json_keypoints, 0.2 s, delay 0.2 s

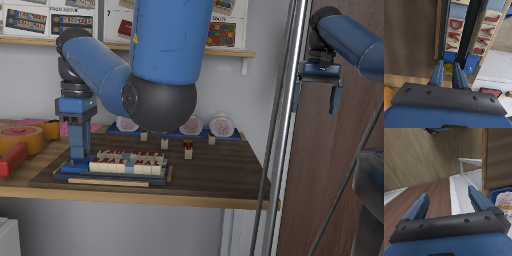R 571 -93 137, 0 0 -100, 0 100 0, 94. L 361 464 47, 1 0 -100, -100 -3 -1, 25. Base. Camera -300 190 288, 97 4 -25, 6 -100 6
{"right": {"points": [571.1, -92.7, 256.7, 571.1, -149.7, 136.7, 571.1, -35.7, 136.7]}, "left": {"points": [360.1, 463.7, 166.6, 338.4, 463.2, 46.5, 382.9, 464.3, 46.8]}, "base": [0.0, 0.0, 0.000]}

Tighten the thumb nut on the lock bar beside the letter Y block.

{"right": {"points": [571.2, -92.7, 256.6, 571.2, -149.7, 136.6, 571.2, -35.7, 136.6]}, "left": {"points": [360.3, 464.0, 166.4, 351.0, 476.8, 46.3, 370.7, 450.8, 46.4]}, "base": [0.1, -0.1, 0.000]}
